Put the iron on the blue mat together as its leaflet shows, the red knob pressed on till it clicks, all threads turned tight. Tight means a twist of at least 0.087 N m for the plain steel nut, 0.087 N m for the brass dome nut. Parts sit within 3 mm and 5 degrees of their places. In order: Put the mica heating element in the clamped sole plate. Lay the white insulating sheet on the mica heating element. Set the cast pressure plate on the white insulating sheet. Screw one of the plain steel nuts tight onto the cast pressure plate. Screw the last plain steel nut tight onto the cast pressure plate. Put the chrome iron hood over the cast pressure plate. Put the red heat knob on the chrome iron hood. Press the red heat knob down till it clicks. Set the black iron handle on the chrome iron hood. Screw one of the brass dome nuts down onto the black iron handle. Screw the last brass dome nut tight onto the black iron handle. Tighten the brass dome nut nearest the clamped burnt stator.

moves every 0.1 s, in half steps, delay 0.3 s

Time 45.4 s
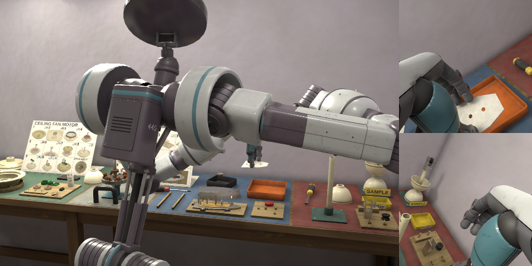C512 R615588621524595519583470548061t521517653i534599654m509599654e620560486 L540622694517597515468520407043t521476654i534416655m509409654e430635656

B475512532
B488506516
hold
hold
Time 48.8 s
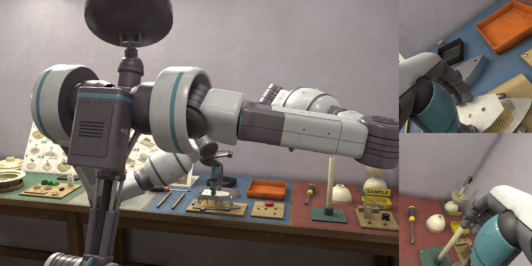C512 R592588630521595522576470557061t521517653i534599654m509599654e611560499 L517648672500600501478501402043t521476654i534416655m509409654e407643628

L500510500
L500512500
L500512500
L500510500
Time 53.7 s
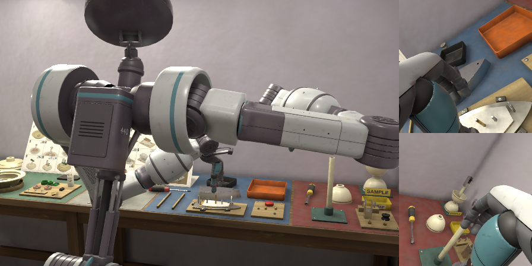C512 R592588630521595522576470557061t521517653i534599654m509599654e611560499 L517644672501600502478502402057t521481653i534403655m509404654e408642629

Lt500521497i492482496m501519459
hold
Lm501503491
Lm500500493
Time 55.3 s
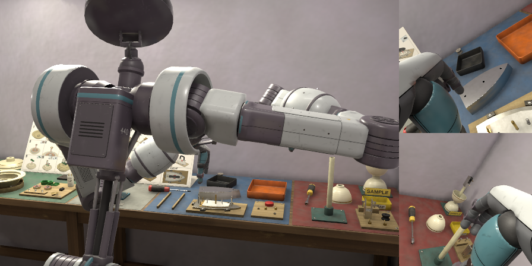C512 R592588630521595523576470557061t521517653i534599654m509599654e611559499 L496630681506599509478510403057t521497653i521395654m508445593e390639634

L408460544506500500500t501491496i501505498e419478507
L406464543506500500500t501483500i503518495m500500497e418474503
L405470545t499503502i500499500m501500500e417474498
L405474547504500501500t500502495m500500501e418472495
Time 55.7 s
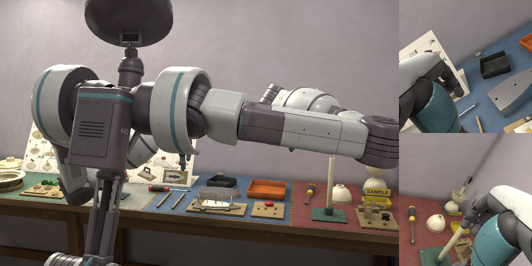C512 R592588630521595523576470557061t521517653i534599654m509599654e611559499 L477620691508599514478516404040t522484649i522402646m508445593e373635637

L405476547505500504500t501497499i500499500m500501500e417470492
L403478544505498504500t500504499i500496500m500500501e418468488
L403478544505498504500t500500498i500499500e419468484
L403478546505500504500t498504496i499494501e420466482
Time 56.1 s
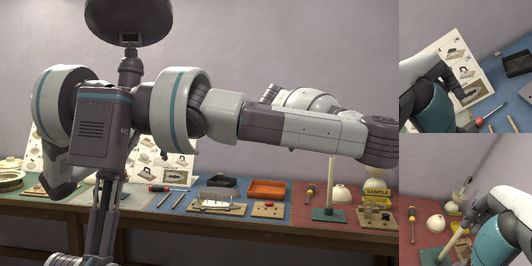C512 R592588630521595523576470557061t521517653i534599654m509599654e611559498 L459615700507598517477518404038t522482648i522403646m509445593e354628636

L405482547503500503500t498501496e423464479
L404484549504498501500t500501498e425462478
L402486548504498501500e426462474
L402492548503500503500
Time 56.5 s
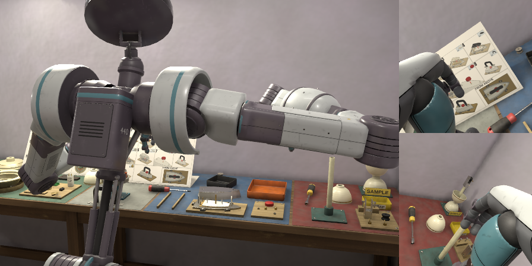C512 R592588630521595523576470558061t521517653i534599654m509599654e611559499 L438610710505598521477521405038t522482646i522402646m509446593e337621632

L404494551
L403500553501500502500
L403502553
L406506551499498504500
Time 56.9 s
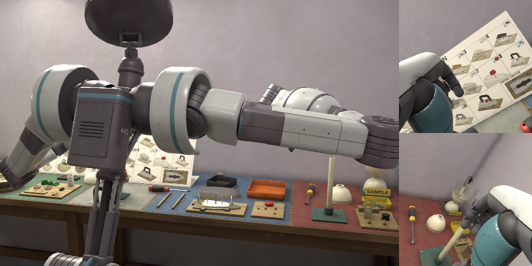C512 R592588630521595523576470557061t521517653i534599654m509599654e611559499 L415608722503597523477523405039t522483645i522401646m509446593e322613626

L406512551
L407514554499500502500
L406518556498500501500
L408522556497500503500
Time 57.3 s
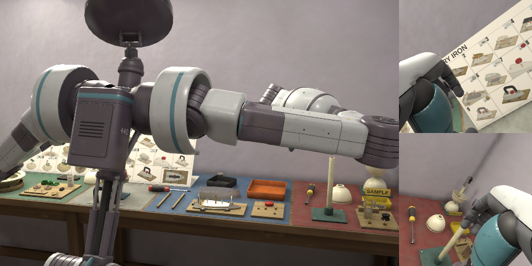C512 R592588630521595523576470557061t521517653i534599654m509599654e611559499 L394609734501598522477522405039t522483645i522401646m509446593e312606621

L409528554495500503500
L411530555495500503500
L413532555495500503500
L413534555495500503500
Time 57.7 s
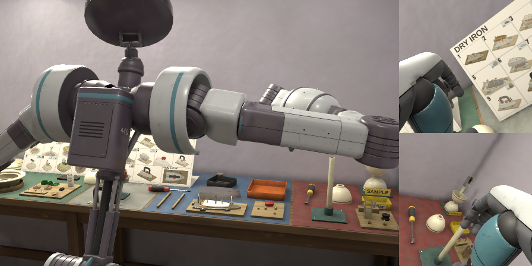C512 R592588630521595523576470557061t521517653i534599654m509599654e611560499 L377613745500598519476519405039t522483645i522401646m509446593e307601620

L413534555496500501500
L413538554496500501500
L416544552493500502500
L423554548493500502500
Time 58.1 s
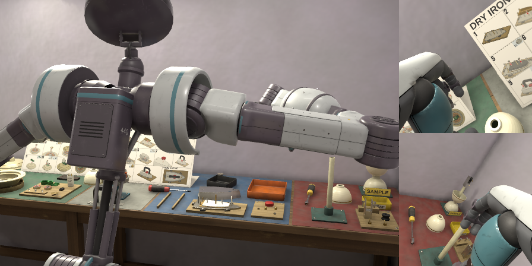C512 R592588630521595522576470557061t521517653i534599654m509599654e611560499 L355621758499599514475514404039t522483645i522401646m509446593e308598623

L433562545493500502500
L442568539492500500500
L450570533492500500500
L459576525494500500500
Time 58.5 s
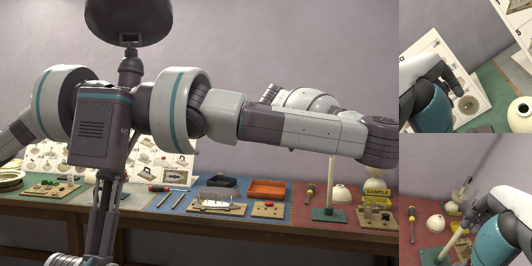C512 R592588630521595522576470557061t521517653i534599654m509599654e611560499 L340631768499600509475509404039t522483645i522401646m509446593e313598629

L467578521494500500500
L476566516494500500500
L486550511496502501500
L494528505
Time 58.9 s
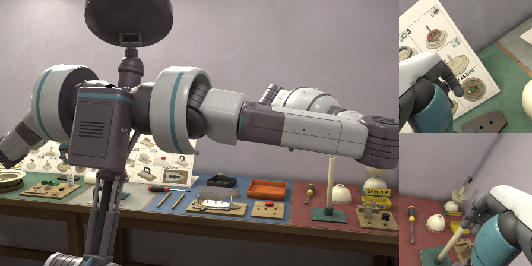C512 R592588630521595522576470557061t521517653i534599654m509599654e611560499 L328648775500600502475502403039t522483645i522401646m509446593e321600637

hold
hold
hold
L501516502
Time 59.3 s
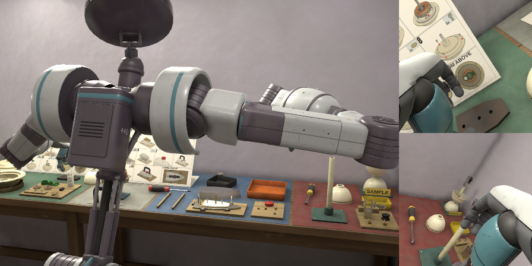C512 R592588630521595522576470557061t521517653i534599654m509599654e611560499 L326655777500600500474500404039t522483645i522401646m509446593e325600640

L501534502
L504544501498498499500
L502544499
L502536501
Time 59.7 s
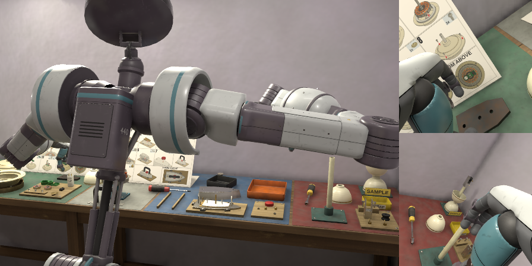C512 R592588630521595522576470557061t521517653i534599654m509599654e611560499 L326658777500600500474500404039t522483645i522401646m509446593e326601640

L500530500
L502524501
L501522498
L500514500
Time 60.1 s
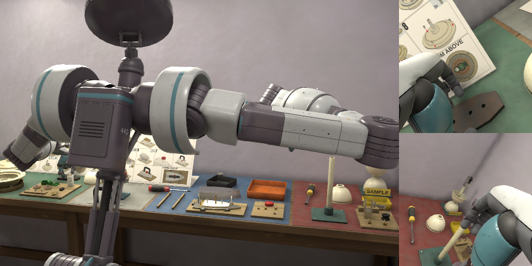C512 R592588630521595522576470557061t521517653i534599654m509599654e611560499 L327666777500600500475500403039t522483645i522401646m509446593e329603641

hold
hold
hold
Lt501499497i501502497
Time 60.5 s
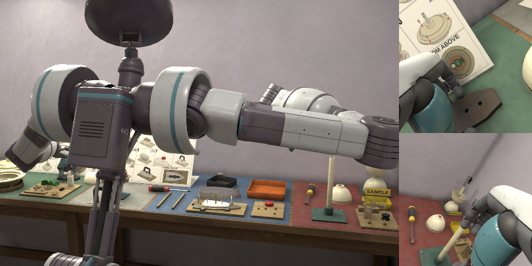C512 R592588630521595523576470557061t521517653i534599654m509599654e611560499 L327668777500600500475500403039t522483645i522401646m509446593e330604641

L501514498t502496492i502505492
L501514498t502495492i502505492
L500512500t502495492i502505493
L500506500t500496496i499500501
L500506500t500491500i501509499m500500498
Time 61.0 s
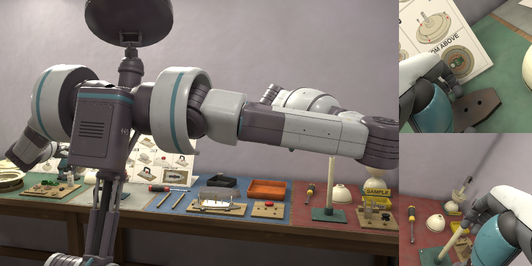C512 R592588630521595522576470557061t521517653i534599654m509599654e611560499 L327669777500600500475500403035t523480640i523404641m509446593e330605641

L500508500t500483500i502519497m500501496
L498514499t501475496i504526491
L498516499t502476495m500500496
L498518499t502476493i504525490m500500496
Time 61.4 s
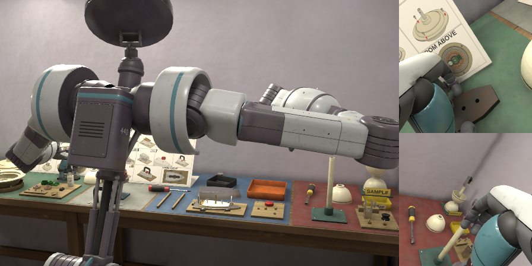C512 R592588630521595523576470557061t521517653i534599654m509599654e611560499 L327670777500600500475500403030t524476636i524406638m509446591e330605641

L498520499m500500496
Lm500500496
Lm500500496
hold
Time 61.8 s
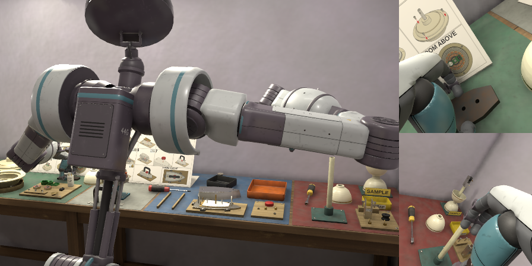C512 R592588630521595523576470557061t521517653i534599654m509599654e611560499 L327670777500600500475500403029t524476636i524407638m509446587e331604642

Lm500500496
L499516498
L499510498
L498500499m500499498
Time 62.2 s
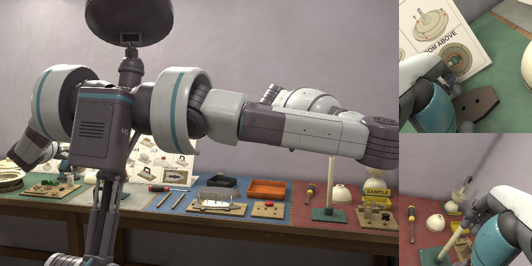C512 R592588630521595523576470557061t521517653i534599654m509599654e611560499 L327670777500600500475500403029t524476636i524407638m509446582e331604642

L499488498
L499474498
L499462498
L499458498
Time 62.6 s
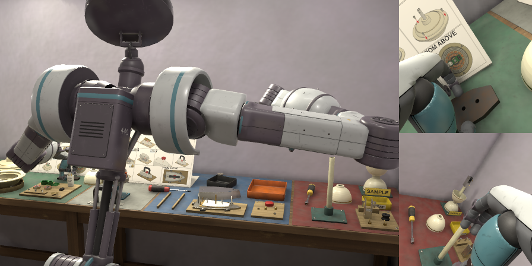C512 R592588630521595522576470557061t521517653i534599654m509599654e611560499 L327670777500600499475499403029t524476637i524407638m509445579e330604641

L501472496
hold
L500496500t502474491i504522491m500499500
hold
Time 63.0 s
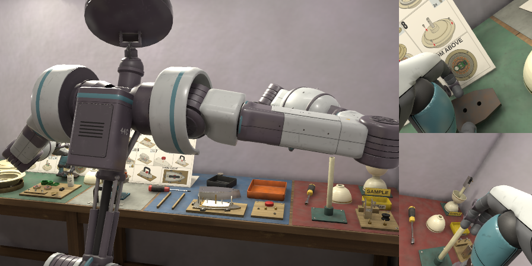C512 R592588630521595523576470557061t521517653i534599654m509599654e611560499 L327663776500600500475500403029t524477638i524409638m509445579e327603640

hold
hold
L501474496
L502448494
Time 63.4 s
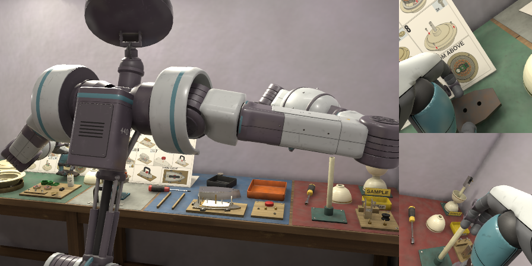C512 R592588631521595522576470557061t521517653i534599654m509599654e611560499 L327663777500600500475500403030t524477638i525409638m509444579e327603640

L508420486
L521410477502500501500
L539408468
L558416461502500499500
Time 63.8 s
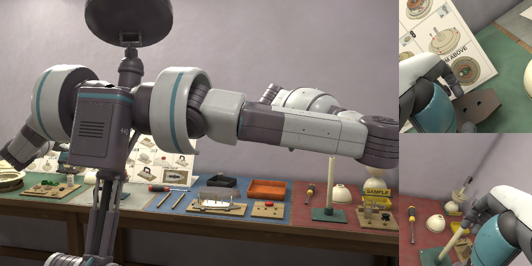C512 R592588631521595522576470557061t521517653i534599654m509599654e611560499 L327655776500600500475500403030t524477638i525409638m509444579e323601638

L571428456504500499500
L579438452504500499500
L583440454504500499500
L583440454
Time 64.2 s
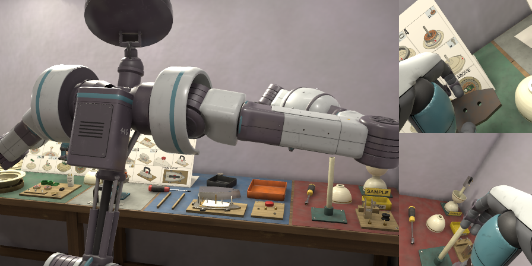C512 R592588630521595522576470557061t521517653i534599654m509599654e611560499 L337637768499600502475502403030t524477638i525409638m509444579e314599630

L583442452502500499500
L585446452504500499500
L588450451504500499500
L590454450502500499500
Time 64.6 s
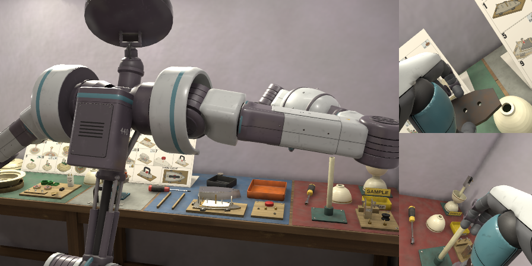C512 R592588630521595522576470557061t521517653i534599654m509599654e611560499 L354624758499600506475505403030t524477638i525409638m509444579e309598625

L592460450502500499500
L592466450502500499500
L594474449503500497500
L596478449t503474490
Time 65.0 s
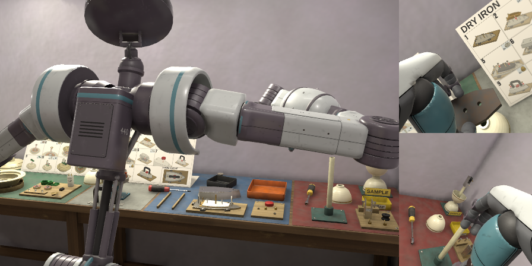C512 R592588630521595522576470557061t521517653i534599654m509599654e611560499 L373614747499600509476509403030t524477638i525409638m509444579e309599624

L596486449501502498500
L598490450501502498500
L598496450501500498500
L598500450501500498500
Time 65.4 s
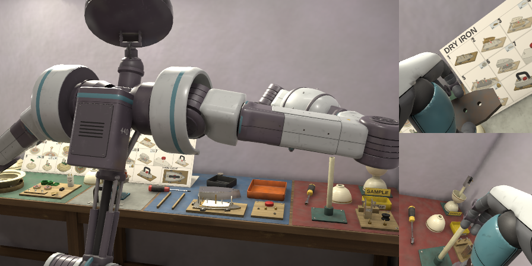C512 R592588630521595522576470557061t521517653i534599654m509599654e611560499 L396609734500599512476512404030t524477638i525409638m509444579e314603627

L596502449
L596506449499500498500
L596510449497500497500e559530526
L598514450496500499500e563530527
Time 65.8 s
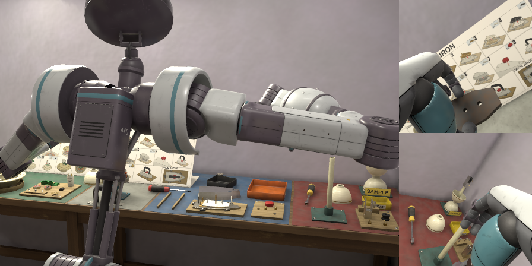C512 R592588630521595522576470557061t521517653i534599654m509599654e611560499 L417609723501599513476513404030t525477638i525409638m509444579e325610632

L598516452496500501500
L596520451494500500500
L595522453492500500500
L595526453492500500500
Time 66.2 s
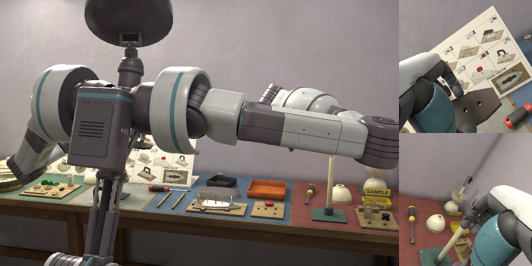C512 R592588630521595522576470557061t521517653i534599654m509599654e611560499 L438613712502599511476511403030t525477638i525409638m509444579e339617637

L595530453492500500500
L593530453491500502500
L593530453489500501500e582522512
L593530454489500501500e581520507
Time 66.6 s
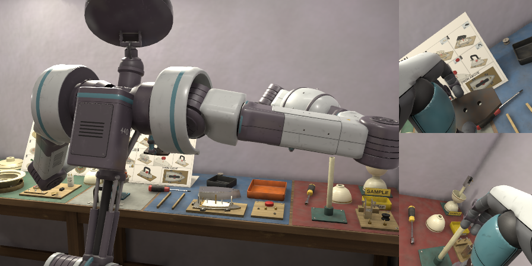C512 R592588630521595522576470557061t521517653i534599654m509599654e611560499 L458619701502600505477505403030t525477638i525409638m509444579e357625641

L593530454491500502500e584522504
L593532453491498502500e585522500
L593532453492498500500
L593528454492500500500
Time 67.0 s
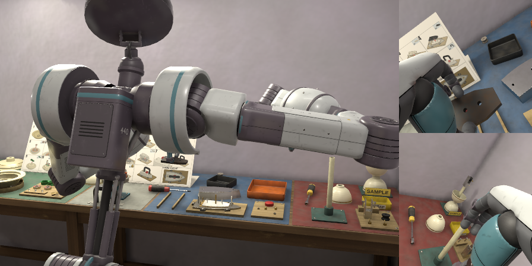C512 R592588630521595522576470557061t521517653i534599654m509599654e611560499 L478626691501600498477498403030t525477638i525409638m509444579e375630642

L593530453491500502500
L591532454491498502500
L581536459492498500500e567510486
L568540466494500500500e542500500
